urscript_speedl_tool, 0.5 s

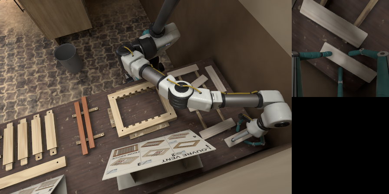R 424 932 211, -13 99 -6, 90 15 40, 59, tips 0 -36 184, 31 18 183, -31 18 183. Base. Camera 930, -5 89 44, 100 5 0

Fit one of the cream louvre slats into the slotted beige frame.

speedl(in_tool([0.001, 0.001, 0.014, 0.01, -0.01, 0.00]), a=5)
rq_move(206)
set_thumb([0.000, 0.013, -0.007])
set_index([-0.015, -0.008, -0.008])
set_middle([0.015, -0.010, -0.007])
set_base([0.000, 0.000, 0.000])
